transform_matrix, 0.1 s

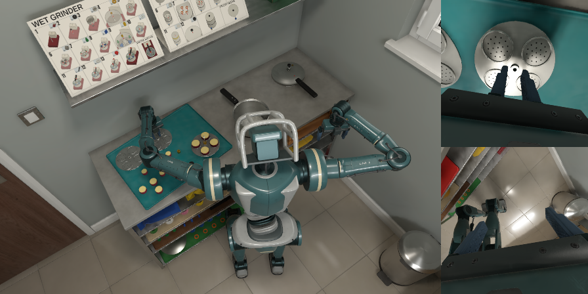R 275 -367 194, 0 0 -100, 0 -100 0, 110. L 503 538 41, -1 -1 -100, 51 -86 0, 25. Base. Camera -614 140 1498, 57 2 -82, -7 -100 -7
right matrix: 1.000 -0.001 0.001 0.275 -0.001 -1.000 0.000 -0.367 0.001 0.000 -1.000 0.194; gripper: 0.110
left matrix: 0.863 0.505 -0.005 0.503 0.505 -0.863 -0.007 0.538 -0.008 0.003 -1.000 0.041; gripper: 0.025
base: 0.000 0.000 0.000

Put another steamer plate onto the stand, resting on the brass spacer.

left matrix: 0.861 0.509 -0.004 0.503 0.509 -0.861 -0.006 0.538 -0.006 0.003 -1.000 0.041
